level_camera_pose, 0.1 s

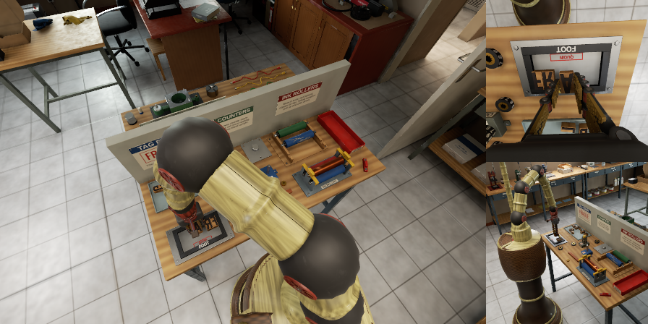R -192 930 265, 0 100 -1, -90 0 -44, 30. Base. Camera 1000, 0 85 53, 100 0 0
R452732316500600499410500456030 B500500500

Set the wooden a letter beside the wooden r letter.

R452734316500600499410500456025
